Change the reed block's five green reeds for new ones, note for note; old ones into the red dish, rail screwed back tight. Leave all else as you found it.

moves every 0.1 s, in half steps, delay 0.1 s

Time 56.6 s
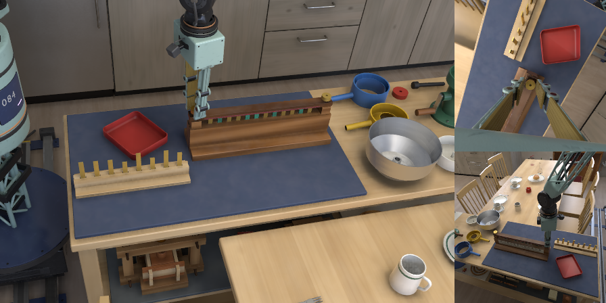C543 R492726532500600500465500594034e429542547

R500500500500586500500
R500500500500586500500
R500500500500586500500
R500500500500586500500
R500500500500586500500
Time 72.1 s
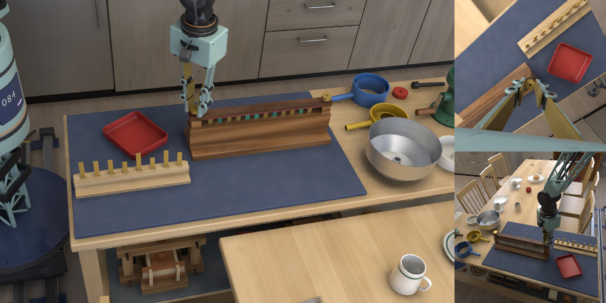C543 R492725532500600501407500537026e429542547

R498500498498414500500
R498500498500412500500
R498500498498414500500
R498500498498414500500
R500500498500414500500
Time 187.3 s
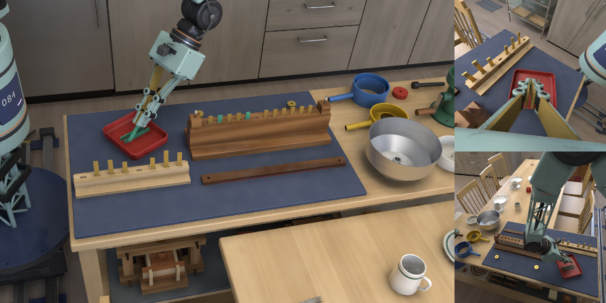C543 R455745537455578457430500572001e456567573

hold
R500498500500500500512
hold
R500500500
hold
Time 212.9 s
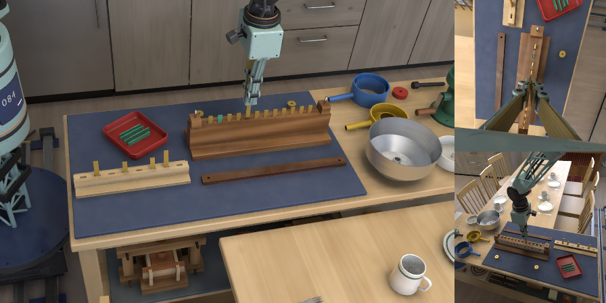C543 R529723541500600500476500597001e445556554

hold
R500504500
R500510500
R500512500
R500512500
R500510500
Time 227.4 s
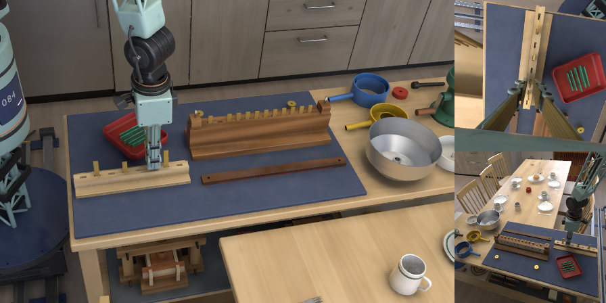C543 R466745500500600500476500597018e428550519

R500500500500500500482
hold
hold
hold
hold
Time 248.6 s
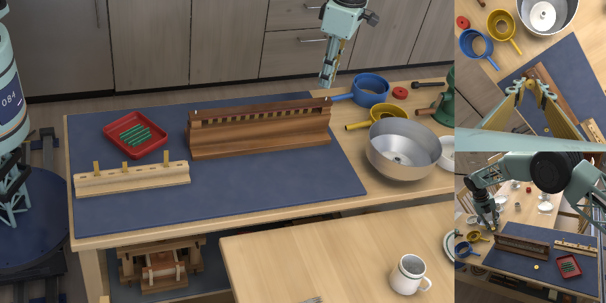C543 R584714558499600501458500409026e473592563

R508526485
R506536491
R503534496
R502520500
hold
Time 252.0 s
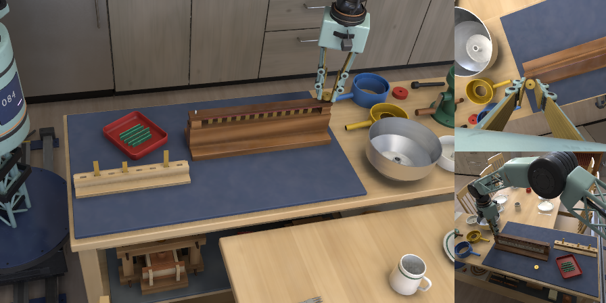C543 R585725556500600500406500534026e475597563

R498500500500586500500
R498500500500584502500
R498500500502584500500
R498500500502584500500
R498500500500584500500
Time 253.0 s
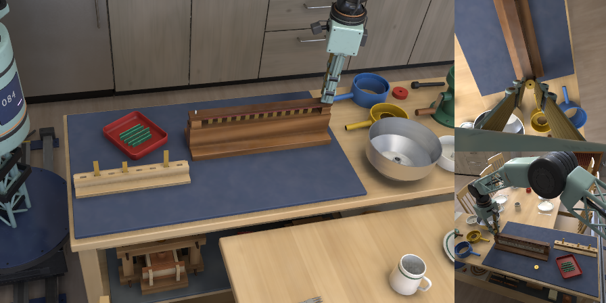C543 R585725556500600500529500596026e475598562

R498500502500584500500
R498500502502584500500
R498500502502584500500
R498500502502584500500
R498500502502584502500
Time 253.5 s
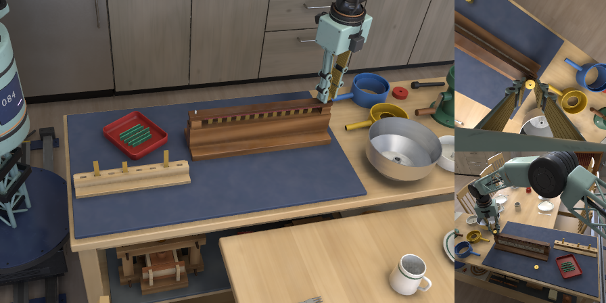C543 R585725555501600500587500550026e475597562

R498500502500584500500
R500500502500584500500
R500500502500586500500
R500500502502584500500
R500500502502584500500
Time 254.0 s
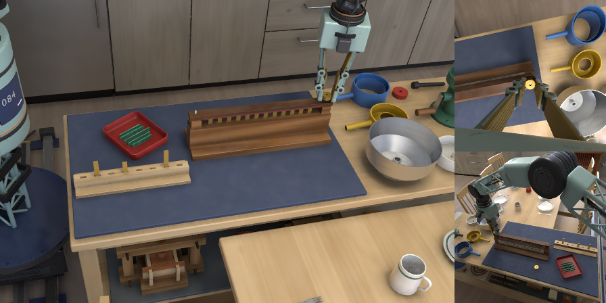C543 R585725555500600500597500476025e475597562

R500500502502584500500
R500500502500584500500
R500500502500584500500
R500500500500584500500
R500500500502586500500
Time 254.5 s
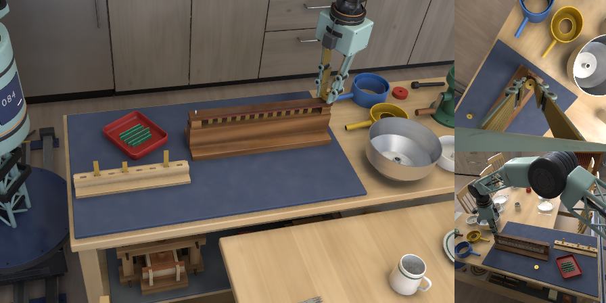C543 R585725556500600500555500416025e475598562

R500500500500576500500
R500500502500544500500
hold
hold
R500500500500500500510
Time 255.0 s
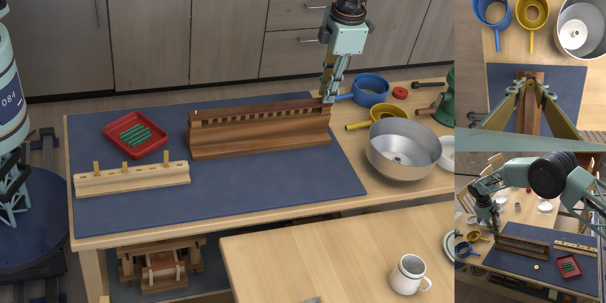C543 R585725556500600500515500401025e475598562

hold
hold
hold
hold
R500500500500476500500
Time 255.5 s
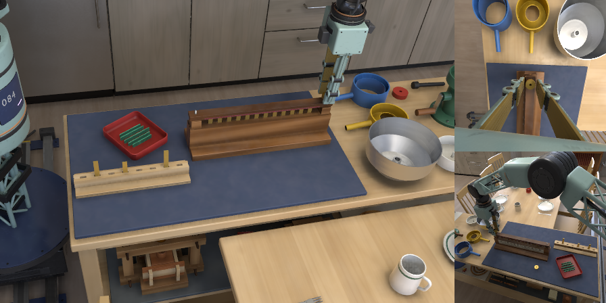C543 R585725556500600500515500401035e475598563

R500500500500442500500
R500500500500418500500
R500500500500414500500
R500500500500414500500
R500500500500414500500
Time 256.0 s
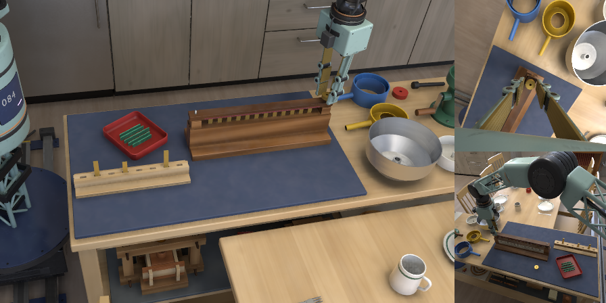C543 R585725556500600500566500425035e475597563

R500500500500414500500
R500500500500414500500
R500500500500414500500
R500500500500412500500
R500500500500414500500
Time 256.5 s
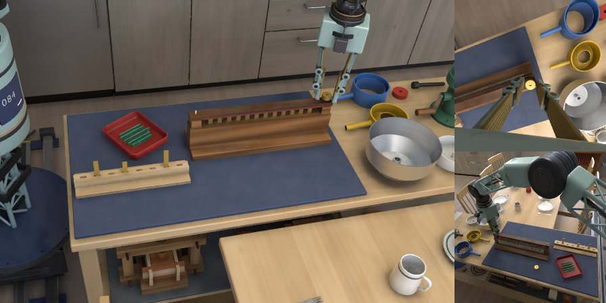C543 R585725556500600500600500493035e475597562

R500500500500414500500
R500500500500414500500
R500500500500414500500
R500500500500414500500
R500500500500414500500
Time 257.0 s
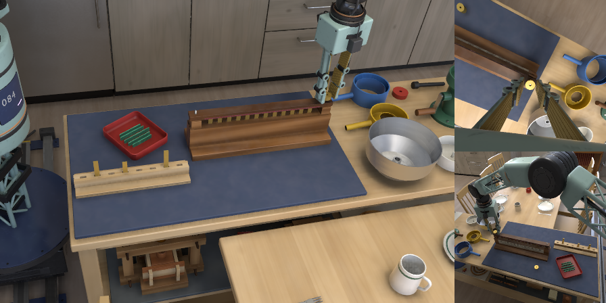C543 R585725556500600500576500565035e475597562

R500500500500414500500
R500500500500414500500
R500500500500414500500
R500500500500414500500
R500500500498414500500
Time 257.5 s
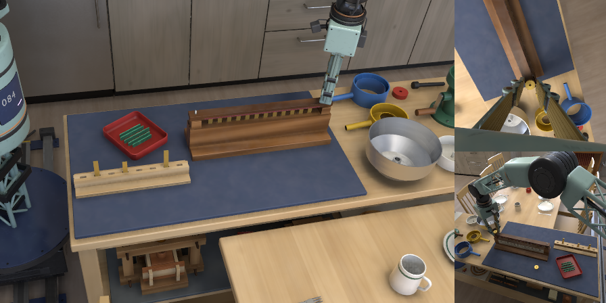C543 R585725556500600501509499600035e475598562

R500500500498414500500
R500500500500414500500
R500500500500414500500
R500500500500414500500
R500500502500414500500
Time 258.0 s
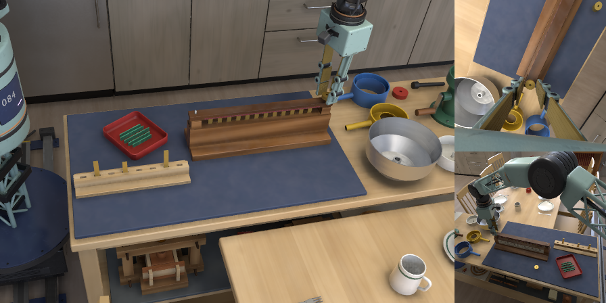C543 R585725556500600500437500578036e475598562

R500500500500414500500
R500502500500412500500
R500500500500414500500
R500500500500414500500
R500500500500414500500
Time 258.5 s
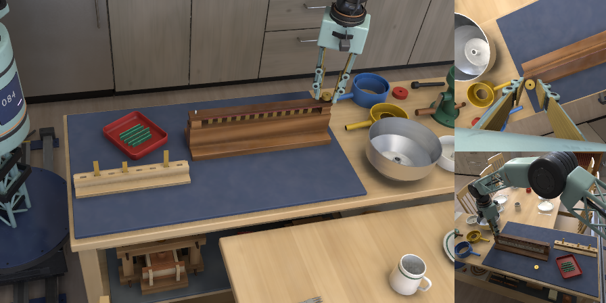C543 R585725556500600500401500511035e475598562

R500500500500414500500
R500500500500414500500
R500500500500414500500
R500500500500414498500
R500500500500414498500
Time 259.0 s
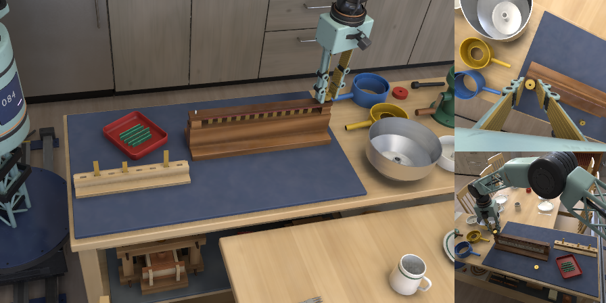C543 R585725556500600500421500438035e475598562

R498498500500414500500
R500500500500418500500
R500502500500444500500
hold
hold
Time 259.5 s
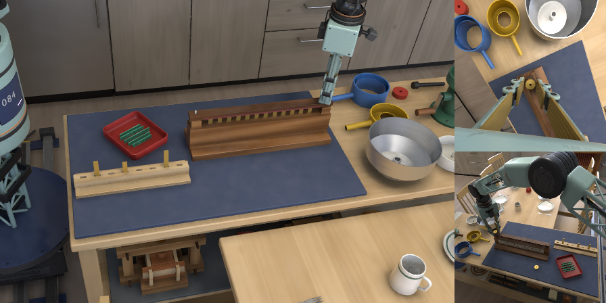C543 R585725556500600500473500404036e475597562

R500500500500500500464
hold
hold
hold
R500500500500506500500
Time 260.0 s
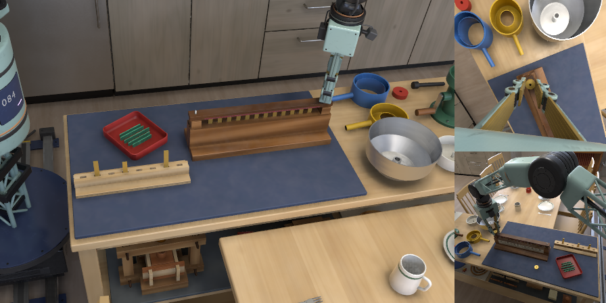C543 R585725556500600500474500404026e475597562

R500500500500532500500
R500500500500564500500
R500500500500582500500
R500500500500586500500
R500500500500586500500
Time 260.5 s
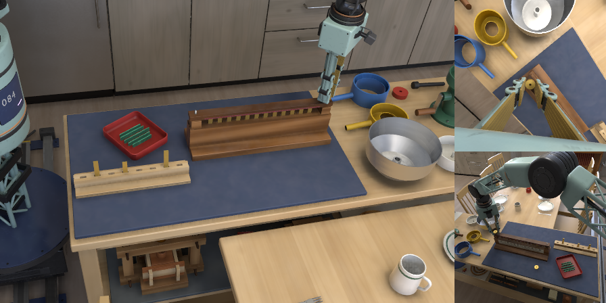C543 R585726556500600500434500425026e475597562

R500500500500586500500
R500500500500586500500
R500500498500586500500
R500500498500586500500
R498500498502588500500
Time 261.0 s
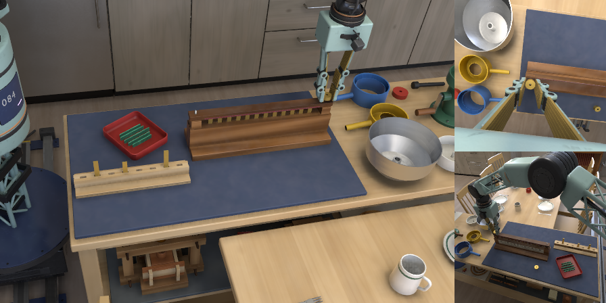C543 R585726556500600500400500492026e475597563

R498500500500586500500
R498500500500586500500
R498500500500586502500
R498500498500586500500
R498500498500586500500
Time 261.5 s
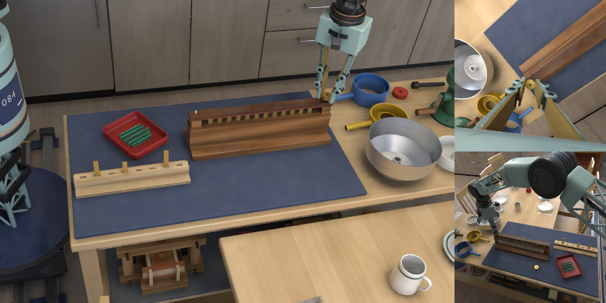C543 R585726556500600500424500565026e475597562

R498500500500586500500
R498500500502588502500
R498500500500588500500
R496500499502586500500
R496500499500586500500
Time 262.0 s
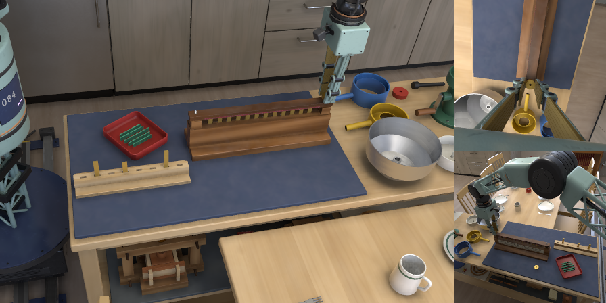C543 R585726556501600500491500600026e475597562

R498500500502586502500
R498500500502588502500
R498500500502586502500
R498500502500586500500
R498500502500586500500
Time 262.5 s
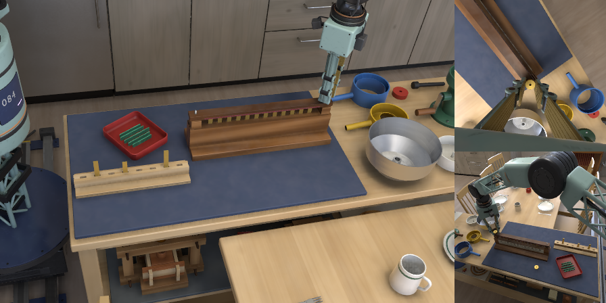C543 R585726556500600500563500578026e475598562

R498500502500586500500
R498500502502586500500
R498500502502588500500
R498500502502586500500
R498500502502586500500
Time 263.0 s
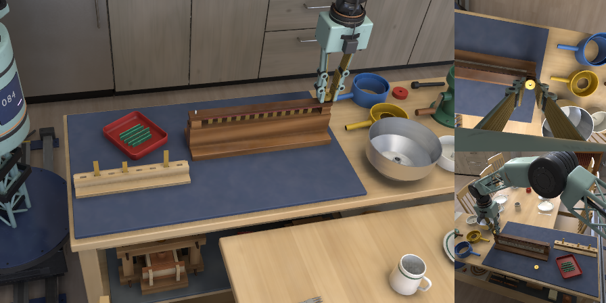C543 R585726555501600500599499511026e475597562

R500500502502586500500
R500500502502586502500
R500500502500586500500
R500500502500586500500
R500500502500586500500
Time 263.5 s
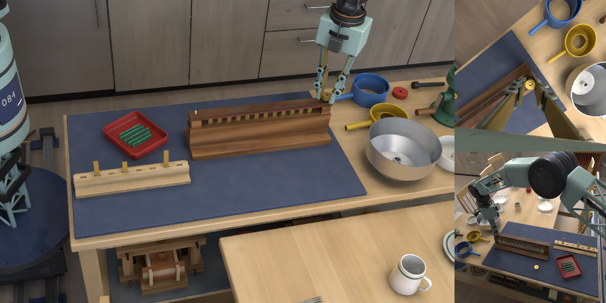C543 R585726556500600500579499439026e475597562

R500500502502588500500
R500500502502586500500
R500500500502578500500
R500500500500548500500
hold
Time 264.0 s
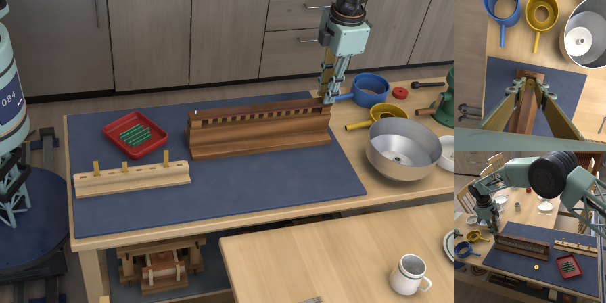C543 R585726556500600500518500402026e475598562

R500500502500502500500
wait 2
R500500500500500500510
R500500500500500500509
hold
R500498500
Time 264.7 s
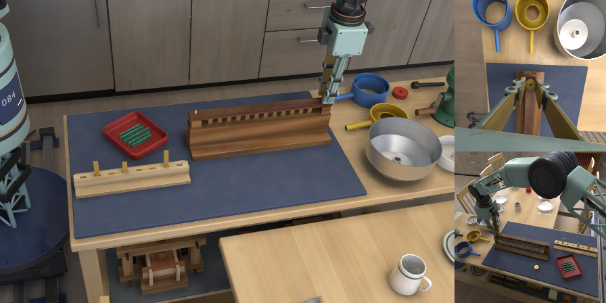C543 R585726556500600500515500401035e475598562

R500498500500492500500
R500500500500462500500
R500500500500432500500
R500500500500416500500
R500500500500414500500
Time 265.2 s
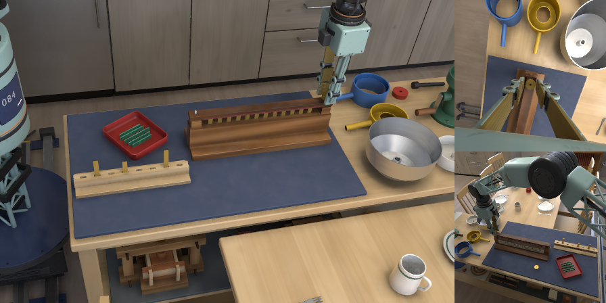C543 R585726556500600500546500411035e475597562

R500500500500414500500
R500500500500414500500
R500500500500412500500
R500500500500414500500
R500500500500414500500
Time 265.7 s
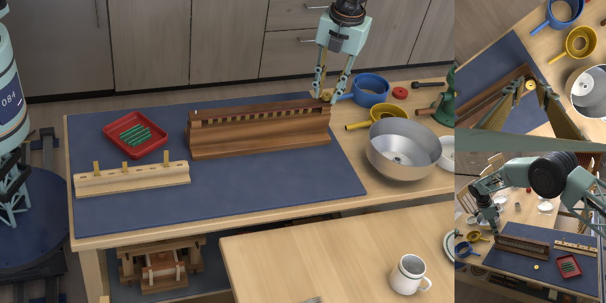C543 R585726556500600500595500469035e475597562

R500500500500414500500
R500500500500414500500
R500500500500414500500
R500500500500414500500
R500500500500414500500
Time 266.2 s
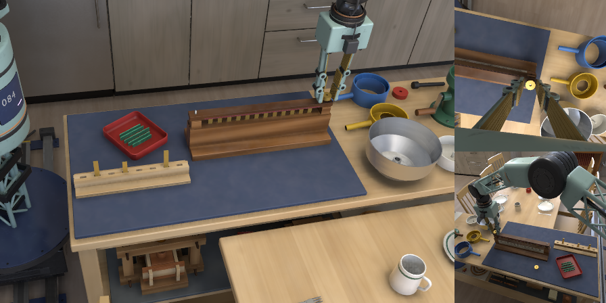C543 R585726556500600500590500544035e475598562

R500502500500412500500
R500502500500412500500
R500500500500414500500
R500498500500416500500
R500500500500414498500
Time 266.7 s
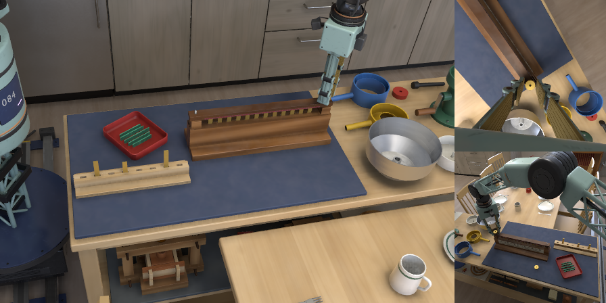C543 R585726556500600500534500594035e475598562

R500500500500412498500
R500500500498412500500
R500500500498414500500
R500500500500414500500
R500500500500414500500
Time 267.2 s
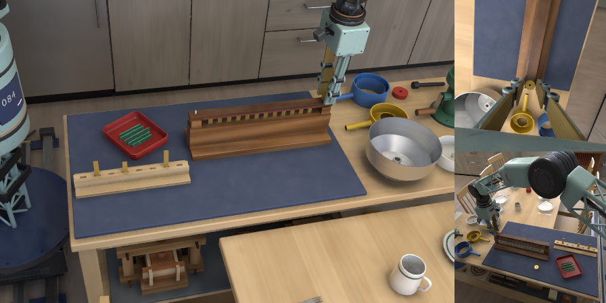C543 R585726556500600500458500591035e475597562

R500500500500414500500
R500502500500414500500
R500500498500414500500
R500500500500414500500
R500500502500414500500
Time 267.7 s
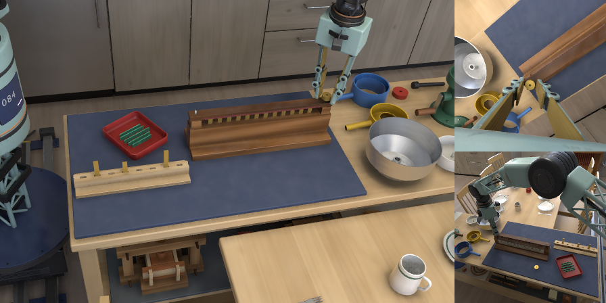C543 R585726556500600500406500535035e475598562

R500498500500414500500
R500500500500414500500
R500500500500414500500
R500500500500414500500
R500500500500414498500
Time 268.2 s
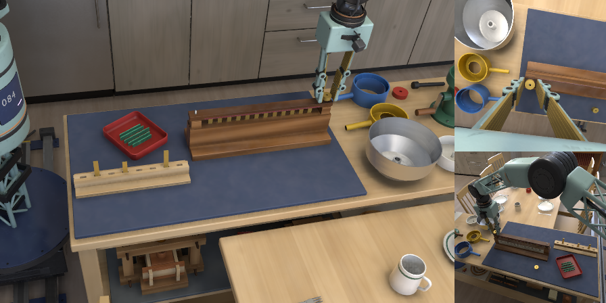C543 R585726556500600500408500460035e475598562

R500500500500414498500
R500500500500414500500
R500500500500414500500
R500502500500426500500
R500498500500458500500
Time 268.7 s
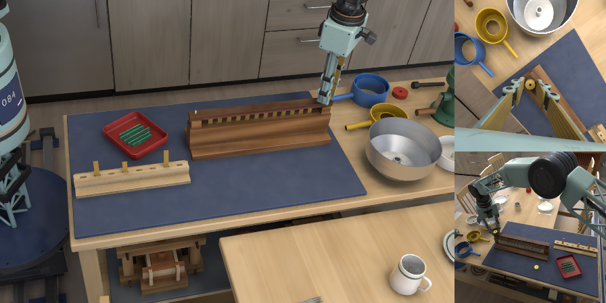C543 R585726556500600500462500407035e475598562

hold
R500502500500500500500
R500500500500500500465
R500500500
hold
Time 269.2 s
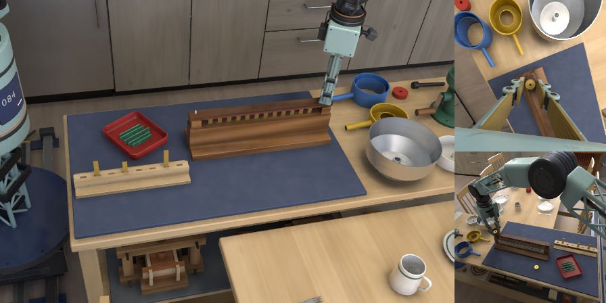C543 R585726556500600500474500404035e475598562

hold
hold
hold
R500500500500514500500
R500500500500546500500
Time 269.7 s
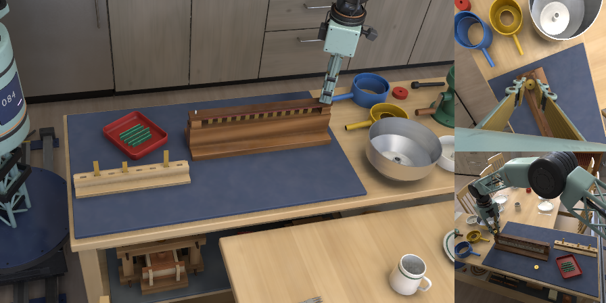C543 R585726556500600500473500404025e475598562

R500500500500574500500
R500500500500584500500
R500500500500586500500
R500500500500586500500
R500500500500586500500
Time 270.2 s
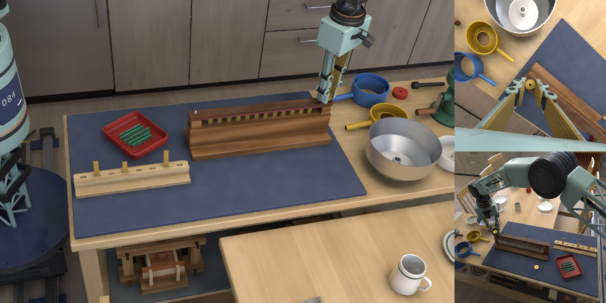C543 R585726556500600500419500441025e475598562

R500500500500586500500
R500500500500588500500
R498500500500586500500
R498500500500586500500
R498500500500586500500
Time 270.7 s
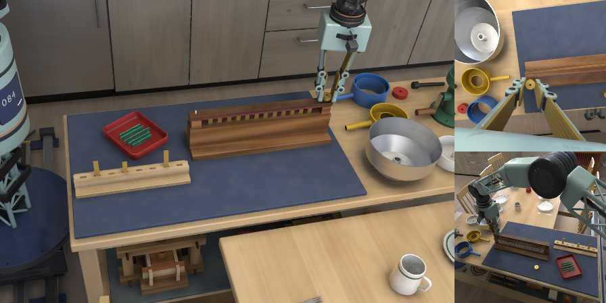C543 R585726556501600500401500514025e475597562

R498500500500586500500
R498502500500586500500
R498502500502586500500
R498502500502588502500
R498502500502586502500
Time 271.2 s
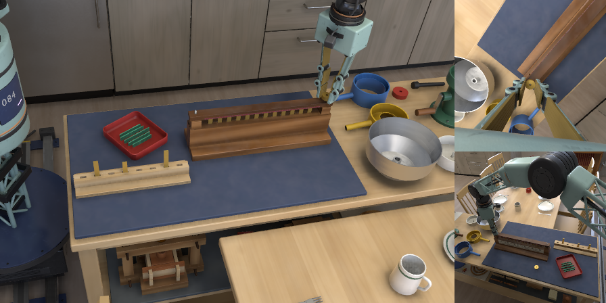C543 R585726556501600500439501579025e475597562

R498500500500586502500
R498500500500586500500
R498500500500588500500
R498500500502586500500
R498500500502586500500
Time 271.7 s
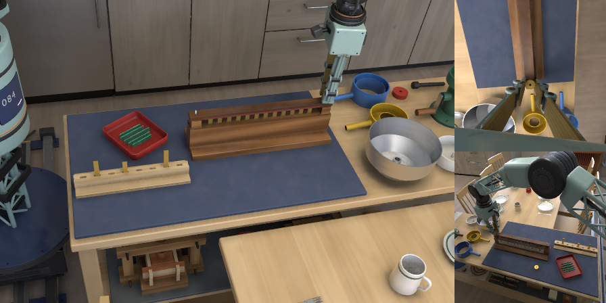C543 R585726556500600500513500599025e475598562

R498500500502586500500
R498500502500588500500
R498500502500586500500
R498500502502586500500
R498500500502586500500
